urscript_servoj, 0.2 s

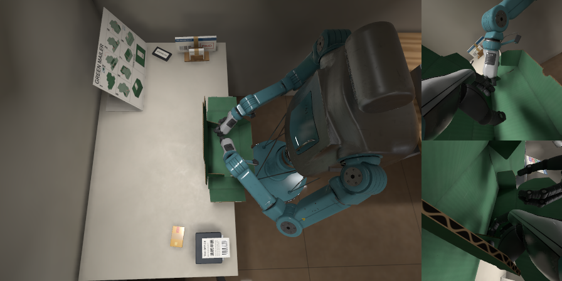R joints 3 11 -29 105 3 -47 -46, 451 -99 34, 57 -27 -78, 42 91 0, 0, tips 17 34 107, 22 48 106, 6 48 64. L joints 32 25 -45 104 56 -69 -27, 408 44 106, 2 -5 -100, -27 96 -5, 52, tips 15 -13 124, 21 -80 125, 4 -81 125. Torso joints 383. Base. Camera 520 364 1218, -3 -32 -95, -100 2 3
servoj([0.0500, 0.1969, -0.5024, 1.8292, 0.0545, -0.8172, -0.7948]) # right
rq_move(255) # right
set_thumb([0.017, 0.034, 0.107]) # right
set_index([0.022, 0.048, 0.106]) # right
set_middle([0.006, 0.048, 0.064]) # right
servoj([0.5654, 0.4424, -0.7867, 1.8182, 0.9698, -1.2045, -0.4656]) # left
rq_move(117) # left
set_thumb([0.015, -0.013, 0.124]) # left
set_index([0.021, -0.080, 0.125]) # left
set_middle([0.004, -0.081, 0.125]) # left
set_torso([0.383])
set_base([0.000, 0.000, 0.0000])

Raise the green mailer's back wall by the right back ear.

servoj([0.0514, 0.1974, -0.5026, 1.8297, 0.0549, -0.8180, -0.7941]) # right
set_thumb([0.022, 0.045, 0.100]) # right
set_index([0.021, 0.044, 0.103]) # right
set_middle([0.006, 0.046, 0.064]) # right
servoj([0.5658, 0.4421, -0.7868, 1.8170, 0.9708, -1.2045, -0.4666]) # left
set_thumb([0.015, -0.014, 0.124]) # left
set_index([0.021, -0.081, 0.125]) # left
set_base([0.000, 0.000, 0.0002])
